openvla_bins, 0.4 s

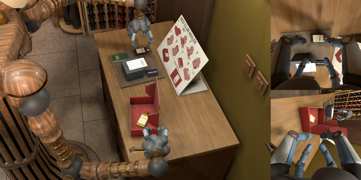R 95 219 1601, 0 -34 94, 70 -67 -25, 45, tips 0 -33 179, 33 0 178, 0 32 179, -33 0 179. L 28 -319 2083, 0 65 76, 51 -65 56, 96, tips 0 58 179, 57 0 178, 0 -58 178, -58 0 179. Base. Camera 2329, 0 -64 -77

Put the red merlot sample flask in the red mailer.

128 128 128 128 128 128 59 128 128 128 128 128 128 128 128 128 128 128 128 130 120 134 127 126 127 126 128 128 128 128 128 128 128 128 128 128 128 128 128 128 128
